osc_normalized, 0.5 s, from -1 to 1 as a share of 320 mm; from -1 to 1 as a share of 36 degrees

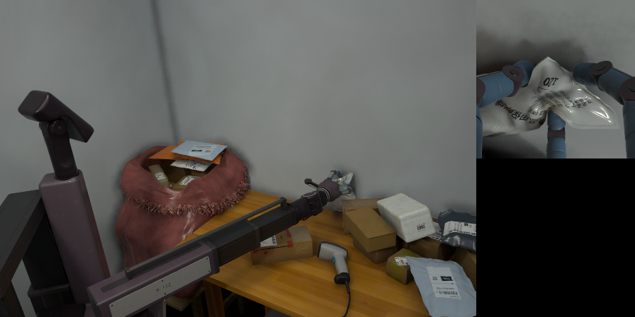R 885 491 155, 71 70 -11, 55 -45 70, 42, tips 0 -28 148, 22 13 148, -28 17 149. Camera 308 -1002 989, 11 91 -40, 98 -16 -10

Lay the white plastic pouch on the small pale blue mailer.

[-0.085, -0.077, 0.075, 0.118, -0.111, 0.012, 0.64, 0.000, 0.000, 0.000, 0.000, 0.000, 0.000, 0.000, 0.000, 0.000]
